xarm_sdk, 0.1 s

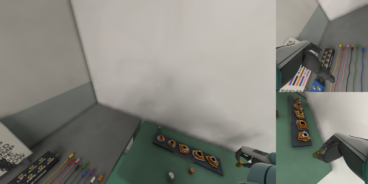R 90 -664 99, 0 0 -100, 99 -16 0, 3, tips 15 35 124, 15 61 125, 7 44 63. L 408 341 257, 0 0 -100, -100 0 0, 96, tips 15 12 123, 21 -106 124, 4 -106 125. Base. Head -25 30. Camera 108 -38 690, 79 -36 -50, -42 -91 0
right.set_servo_cartesian([90.0, -664.2, 98.9, -179.9, 0.1, 80.5])
right.set_gripper_position(25)
right.move_thumb(15.1, 34.7, 123.8)
right.move_index(15.5, 61.3, 124.8)
right.move_middle(6.7, 43.6, 63.4)
left.set_servo_cartesian([408.4, 341.0, 257.0, 180.0, 0.0, -90.0])
left.set_gripper_position(850)
left.move_thumb(15.2, 12.0, 123.1)
left.move_index(21.2, -105.7, 124.2)
left.move_middle(4.1, -106.2, 125.3)
base.move(0.0, 0.0, 0.0)
head.move(-24.9, 30.0)

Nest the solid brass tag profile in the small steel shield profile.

right.set_servo_cartesian([110.5, -644.7, 98.8, -180.1, 0.0, 99.9])
right.set_gripper_position(0)
right.move_thumb(16.3, 49.0, 118.8)
right.move_index(17.7, 48.8, 120.2)
right.move_middle(6.6, 44.1, 63.0)
left.set_servo_cartesian([408.5, 341.2, 257.0, 180.0, 0.0, -90.0])
base.move(-0.1, 0.1, 0.0)
head.move(-24.8, 30.1)
